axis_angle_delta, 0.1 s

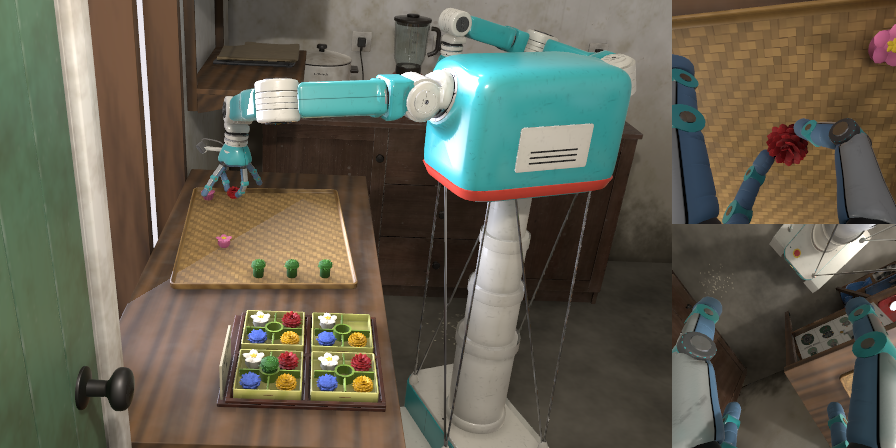R 354 21 280, 0 0 -100, 0 100 0, 126, tips 0 -73 123, 72 0 123, 0 72 123, -72 0 123. L 314 640 76, -3 9 -100, 90 44 1, 29, tips 0 21 123, 90 0 114, 0 -22 123, -90 0 114. Base. Camera -1352 978 792, 84 -32 -43, -33 -94 5

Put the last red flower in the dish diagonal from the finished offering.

right position: 0.0 0.0 0.0; rotation: 0.38 -0.92 0.06 0.1
left position: -5.0 -1.1 0.5; rotation: -0.64 0.74 0.17 0.3; gripper: 1.5; thumb: 0.0 -0.2 -0.1; index: 0.0 0.0 0.0; middle: 0.0 0.4 -0.1; ring: 0.0 0.0 0.0
base: 0.0 0.0 0.0
